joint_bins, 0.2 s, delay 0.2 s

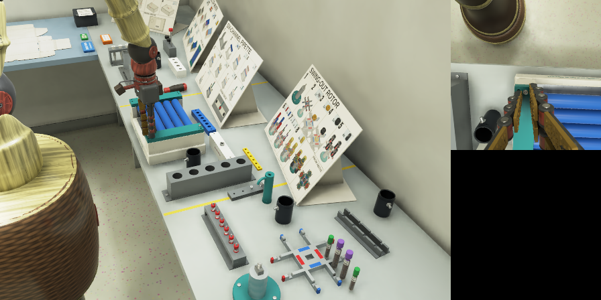R joints -38 16 43 97 0 24 32, 413 299 124, 0 0 -100, -11 99 0, 13. Torso joints 338. Base. Camera 205 -851 886, 31 75 -59, 93 -36 3

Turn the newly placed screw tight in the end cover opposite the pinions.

127 128 128 128 128 128 40 25 128 128 128 128
